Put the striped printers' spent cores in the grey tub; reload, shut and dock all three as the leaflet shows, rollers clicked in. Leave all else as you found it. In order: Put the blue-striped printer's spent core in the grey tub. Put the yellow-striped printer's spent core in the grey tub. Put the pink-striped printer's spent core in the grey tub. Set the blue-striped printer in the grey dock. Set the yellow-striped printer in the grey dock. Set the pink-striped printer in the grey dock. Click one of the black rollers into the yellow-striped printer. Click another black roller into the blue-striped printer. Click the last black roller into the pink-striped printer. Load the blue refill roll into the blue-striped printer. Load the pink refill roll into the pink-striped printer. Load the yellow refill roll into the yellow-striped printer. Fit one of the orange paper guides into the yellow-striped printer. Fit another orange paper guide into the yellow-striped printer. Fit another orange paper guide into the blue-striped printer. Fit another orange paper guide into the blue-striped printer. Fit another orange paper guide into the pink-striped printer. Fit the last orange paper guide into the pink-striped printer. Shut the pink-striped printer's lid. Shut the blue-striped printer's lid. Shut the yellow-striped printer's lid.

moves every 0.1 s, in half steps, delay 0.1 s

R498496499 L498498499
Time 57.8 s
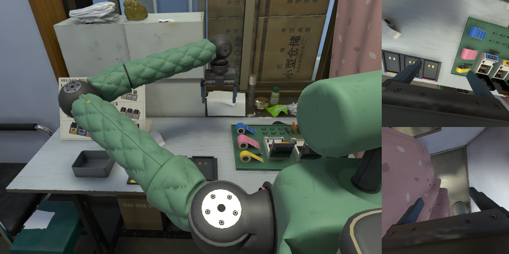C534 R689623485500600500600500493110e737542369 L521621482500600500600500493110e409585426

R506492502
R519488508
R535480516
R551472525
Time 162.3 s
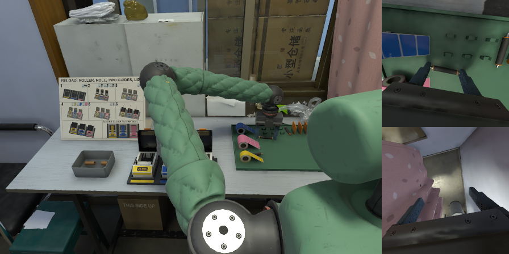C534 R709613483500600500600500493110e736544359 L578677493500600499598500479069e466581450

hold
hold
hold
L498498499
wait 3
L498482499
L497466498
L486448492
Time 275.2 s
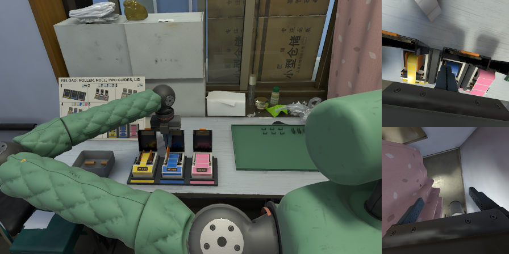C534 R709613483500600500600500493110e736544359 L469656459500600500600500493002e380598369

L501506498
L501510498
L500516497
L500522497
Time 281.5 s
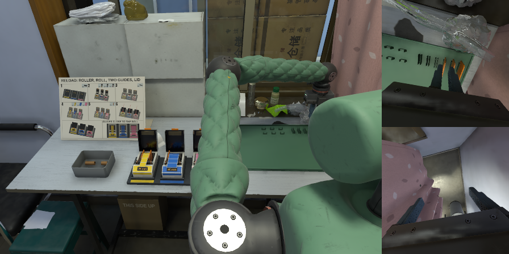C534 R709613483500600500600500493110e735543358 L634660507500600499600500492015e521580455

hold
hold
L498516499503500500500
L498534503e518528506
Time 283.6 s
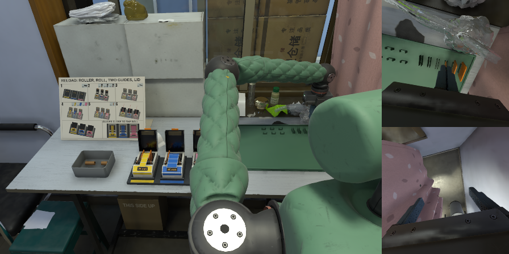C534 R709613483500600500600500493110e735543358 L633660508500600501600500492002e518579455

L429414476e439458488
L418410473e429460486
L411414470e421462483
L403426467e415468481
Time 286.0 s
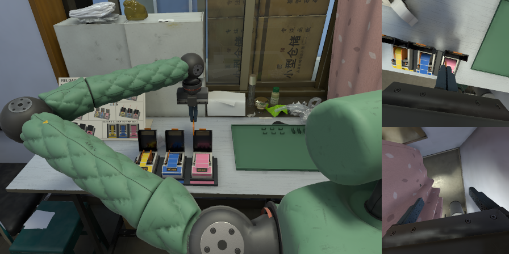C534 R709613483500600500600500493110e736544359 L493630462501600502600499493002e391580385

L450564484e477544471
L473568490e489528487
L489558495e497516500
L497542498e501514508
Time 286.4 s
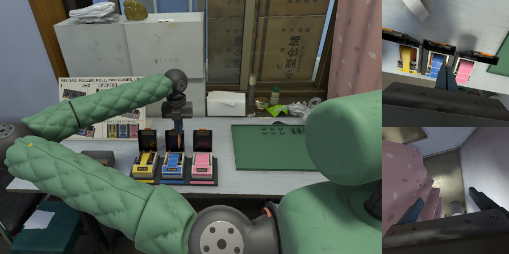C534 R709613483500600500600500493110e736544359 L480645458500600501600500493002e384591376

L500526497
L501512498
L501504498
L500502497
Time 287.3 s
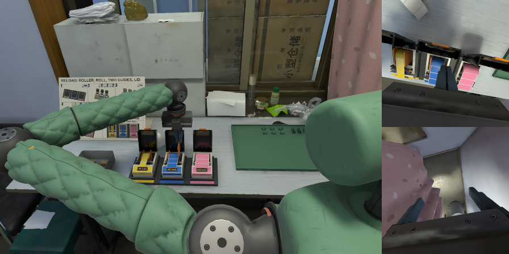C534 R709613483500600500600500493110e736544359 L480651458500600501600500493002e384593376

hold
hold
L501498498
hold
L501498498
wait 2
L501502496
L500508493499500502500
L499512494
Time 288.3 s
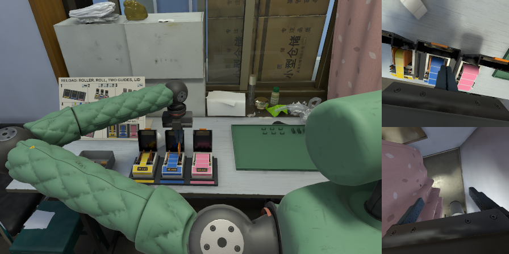C534 R709613483500600500600500493110e736544359 L481652458500600501600500493002e384593376

L500514497
L498514499
L498514499
L500514497
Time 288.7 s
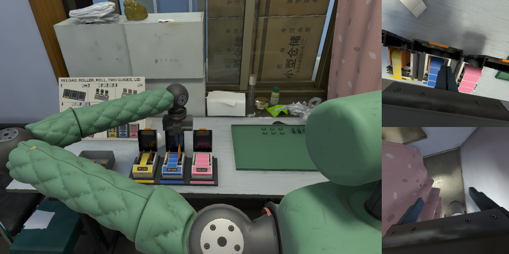C534 R709613483500600500600500493110e736544359 L480655458499600500600501493002e384594377

L501514498
L501518498
L498522499
L498520499
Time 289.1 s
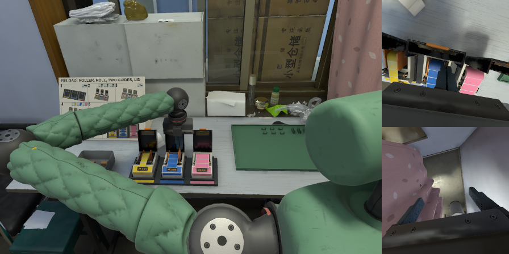C534 R709613483500600500600500493110e736544359 L481660458499600501600501493002e384596377

L501516498e503496510
L501510498
L500504497
hold
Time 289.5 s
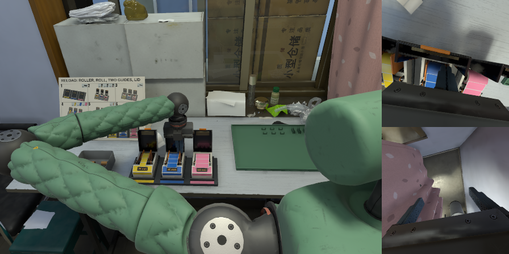C534 R709613483500600500600500493110e736544359 L480664458499600501600501493002e384595377

hold
hold
L500496500500500500510
hold
hold
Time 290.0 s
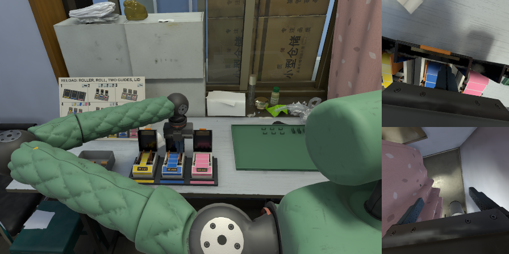C534 R709613483500600500600500493110e736544359 L480664458499600501600501493003e384596377

L500498497
hold
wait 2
L500482497
L500464497
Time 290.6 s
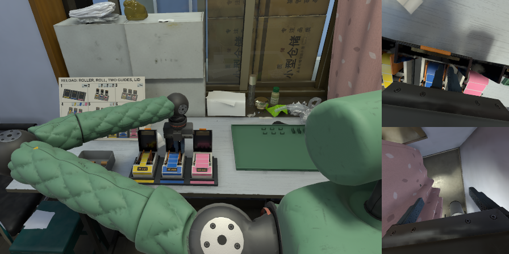C534 R709613483500600500600500493110e736544359 L480664458499600501600501493012e384596377

L501442498500500497500
L503422500e506476505
L513408502e516464519
L531408508e524454535
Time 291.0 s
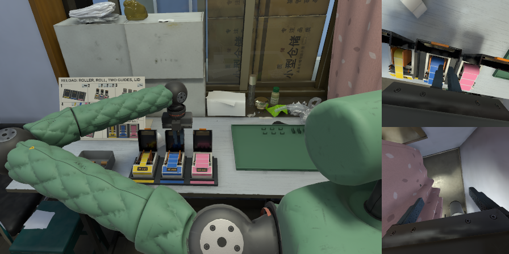C534 R709613483500600500600500493110e736544359 L481650458501600501600499493012e383593376

L569438520e544444569
L602470529e566440600
L620490535e580440612
L620496535e585450608
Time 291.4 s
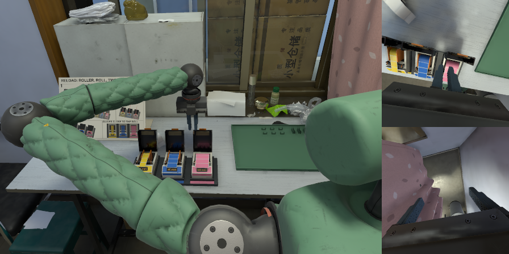C534 R709613483500600500600500493110e736544359 L498639463500600500600500493012e392582388

L619496534e590458604
L617496533e596460599
L619498534e601464595
L616498537
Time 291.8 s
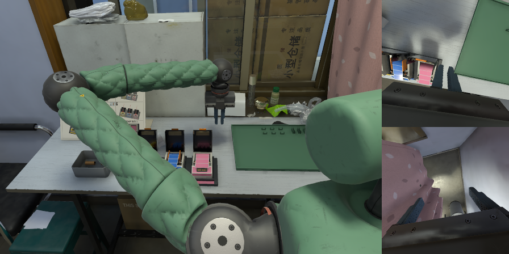C534 R709613483500600500600500493110e736544359 L524639471500600500600500493012e410571409

L619498537
L616498534e607486580
L615498536e612484574
L616496534e616490569
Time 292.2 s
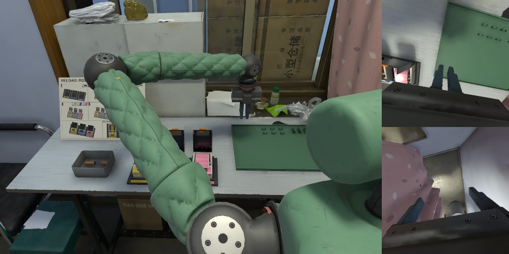C534 R709613483500600500600500493110e736544359 L551639479500600500600500493012e433565427

L617496535e618498565
L615496536e617504560
L615498536e621506555
L615498536e622510549
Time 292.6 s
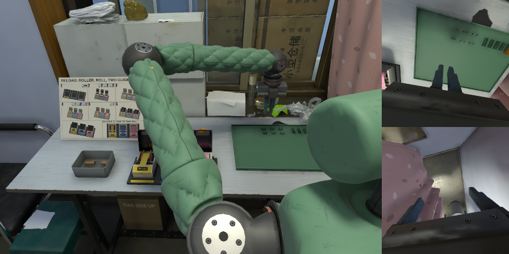C534 R709613483500600500600500493110e736544359 L577639487500600499600500493012e457562440

L617496535e628516545
L616498534e627520540
L609508534e623526535
L603516532503502500500e619532529
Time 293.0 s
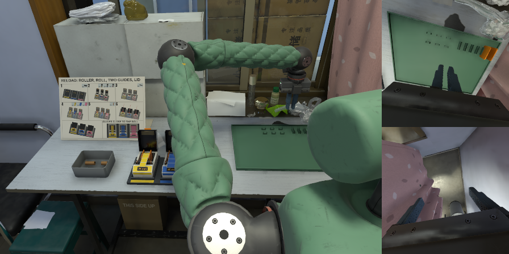C534 R709613483500600500600500493110e736544359 L603639495500600499600500493012e482563448

L589524527e606538525
L583530525501500498503e601542521
L572538523e593546518
L568546522e590550516
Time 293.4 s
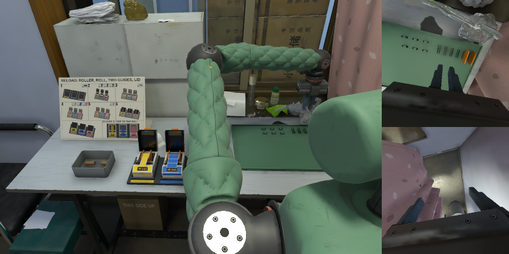C534 R709613483500600500600500493110e735543359 L623646501500600499600500493015e505569453

L562546520
L557544517
L544536514
L532524511
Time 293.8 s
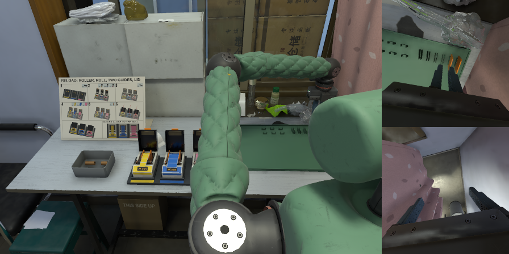C534 R709613483500600500600500493110e735543359 L637656505500600499600500493015e520577455

L518512506
L506504502
L500502500
L498502499
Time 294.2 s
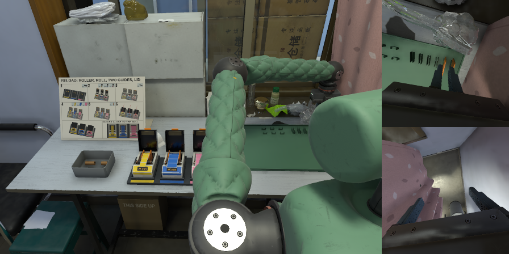C534 R709613483500600500600500493110e735543358 L641659507500600500600500493015e526581455

hold
hold
L497498498
hold
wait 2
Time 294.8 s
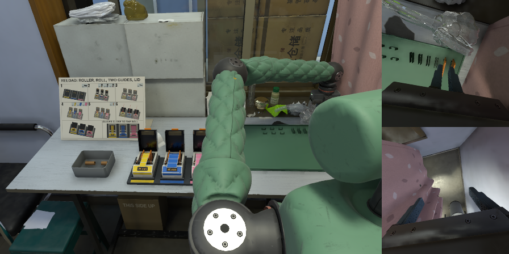C534 R709613483500600500600500493110e735543358 L641660507501600500600499493015e526581455

hold
hold
L497496498
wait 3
L500510500e522516501
L499526502502500501500
L499528502
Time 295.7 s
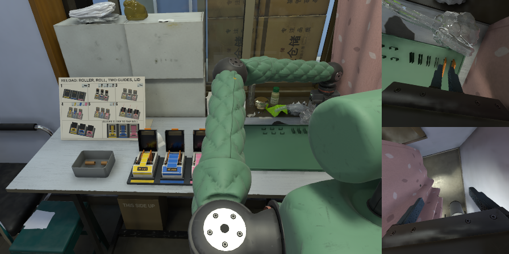C534 R709613483500600500600500493110e735543359 L641662507500600500600500493015e527582455

L497522500
L497516498
L497510498
hold
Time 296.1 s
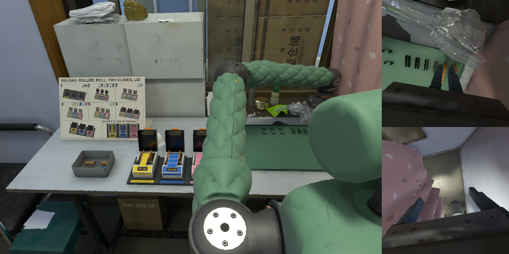C534 R709613483500600500600500493110e735543359 L641667508500600500600500493015e527584456

hold
L498496499500500500485
hold
hold
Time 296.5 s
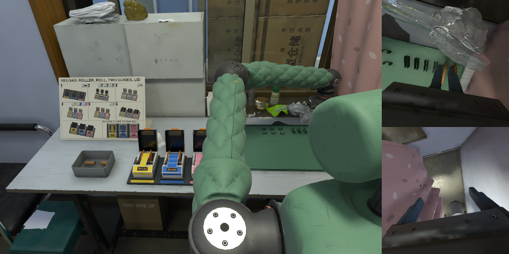C534 R709613483500600500600500493110e735543359 L641668508500600500600500493011e527585456

hold
hold
hold
L500484497
L497470498
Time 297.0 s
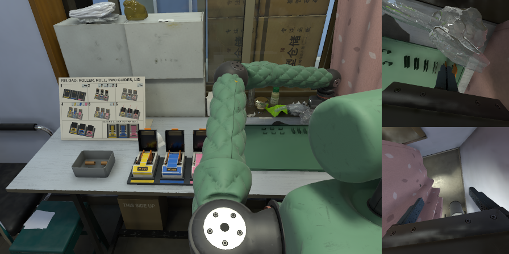C534 R709613483500600500600500493110e735543359 L641667508500600500600500493002e527584456

L492454497e508490496
L484444491e499480494
L465430484e476472495
L442422478e452466495
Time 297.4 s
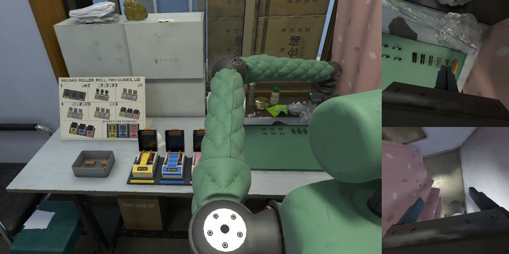C534 R709613483500600500600500493110e735543358 L639657507500600501600500493002e525579455

L424410472e434458492
L416408469e427456489
L412416468e423460487
L401426466e413466484
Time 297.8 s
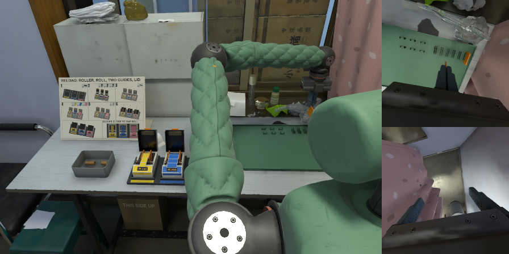C534 R709613483500600500600500493110e735543358 L622639501500600501600500493002e508567452

L392450462e407478482
L386468460e399486479
L378482457e393496477
L377494455e393504474
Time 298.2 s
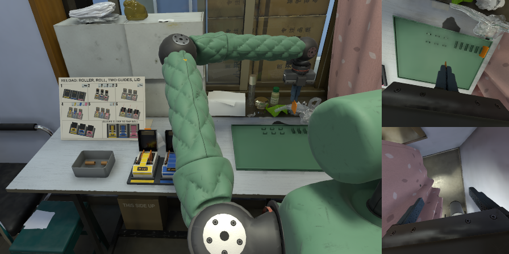C534 R709613483500600500600500493110e735543359 L599629493500600501600500493002e484559446

L374498456e392506469
L377498455e394510465
L378498457e395514461
L378500457e397516455
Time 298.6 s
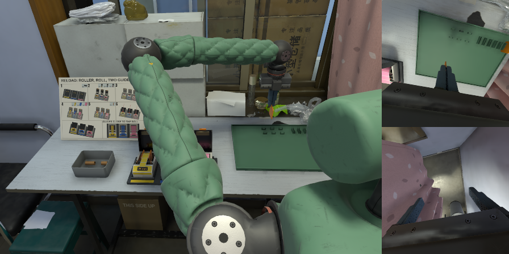C534 R709613483500600500600500493110e736544359 L572629484500600501600500493002e458558438

L378500457e399518449
L378498457e399524445
L375498454e397528438
L377500455e402530434
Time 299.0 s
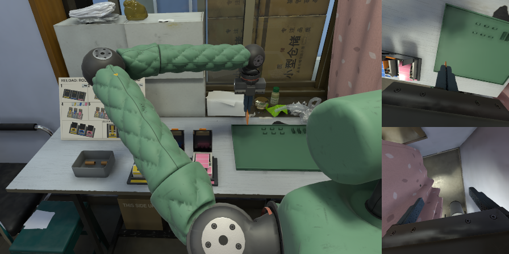C534 R709613483500600500600500493110e736544359 L546629475500600501600500493002e433561425

L377498458e407534430
L378500457e409542427
L376502457e408548419
L378506457e417550417
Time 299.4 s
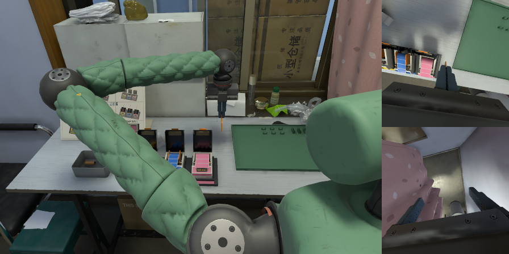C534 R709613483500600500600500493110e736544359 L520629465500600501600500493002e410568408

L394524463e431552428
L413544470e446550441
L442562481e467544467
L468568489e484536488
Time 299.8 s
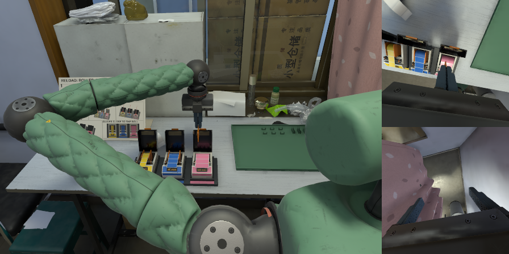C534 R709613483500600500600500493110e736544359 L498636458500600501600500493002e394579390

L486564495e493528503
L495550496e499520509
L500528497e502512511
L500514497e503504510
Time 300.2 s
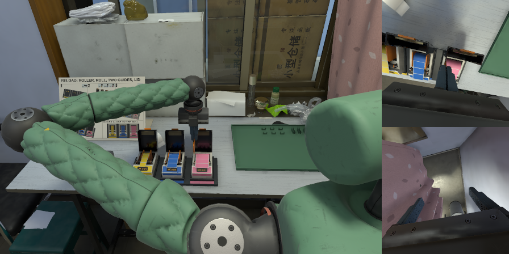C534 R709613483500600500600500493110e736544359 L496649458500600500600500493002e390586388

L500504497
L501502498
L501502498
hold
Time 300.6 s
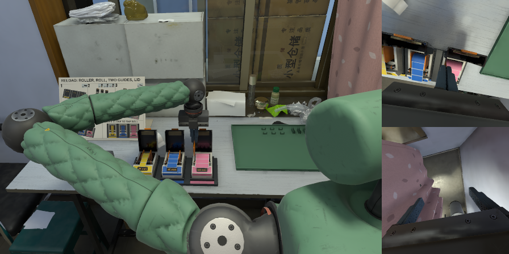C534 R709613483500600500600500493110e736544359 L496651458500600501600500493002e390587388

hold
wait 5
L502504497
L504510495500502500500
L501514496
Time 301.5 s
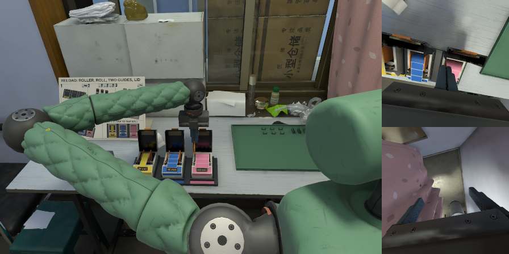C534 R709613483500600500600500493110e736544359 L496652457500600501600500493002e390587388

L500514497
L501514498
L501514498
L500514497
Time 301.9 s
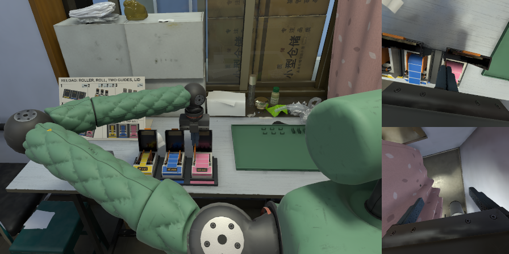C534 R709613483500600500600500493110e736544359 L496656457500600501600500492002e391588389

L500516497
L498520499
L500522500
L501522498e505502511
